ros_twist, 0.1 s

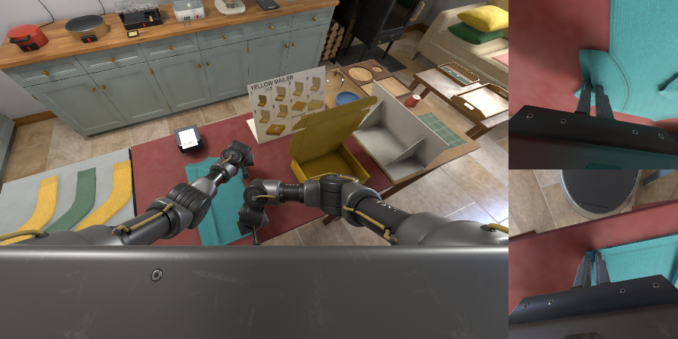R 295 5 14, 0 0 -100, -38 92 0, 9. L 603 60 16, 25 1 -97, -5 100 0, 10. Base. Head 0 60. Camera 115 0 824, 50 0 -87, 0 -100 0

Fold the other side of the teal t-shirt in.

right_twist: {linear: {x: -0.012, y: 0.005, z: -0.001}, angular: {x: 0.00, y: 0.00, z: 0.00}}
right_gripper: {position: 0.006}
left_twist: {linear: {x: 0.000, y: 0.007, z: 0.000}, angular: {x: -0.06, y: 0.02, z: -0.01}}
left_gripper: {position: 0.007}
cmd_vel: {linear: {x: 0.000, y: 0.000}, angular: {z: 0.00}}
head: {pan: 0.00, tilt: 0.00}
